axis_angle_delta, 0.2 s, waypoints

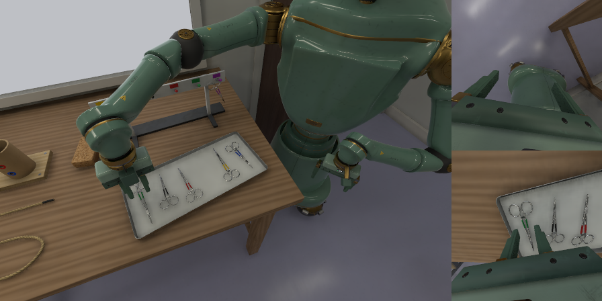R 724 -329 823, 10 3 -99, -87 49 -7, 31. L 285 139 616, 0 0 -100, 0 -100 0, 110. Camera 819 6 1299, -53 -33 -78, -51 86 -2

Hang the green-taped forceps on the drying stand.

right position: 0.1 0.0 -0.4; rotation: -0.01 0.03 1.00 0.5
left position: 0.0 0.0 0.0
